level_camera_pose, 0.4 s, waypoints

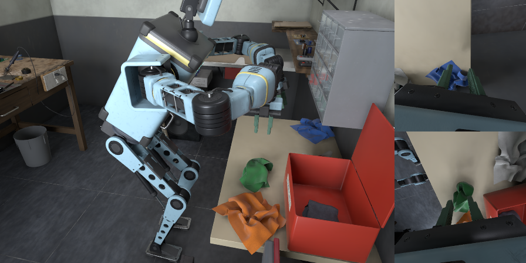R 238 503 915, 3 100 1, 96 -2 -27, 34. L 427 579 1314, 31 93 -18, 52 -1 86, 36. Base. Camera 672, 0 49 87, 100 0 0
R559626479503600501596498473034 L607645578531593482552499586036 B500500500

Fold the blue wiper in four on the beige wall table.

R559628489501600502598499520034 L615657567546585474549500587036
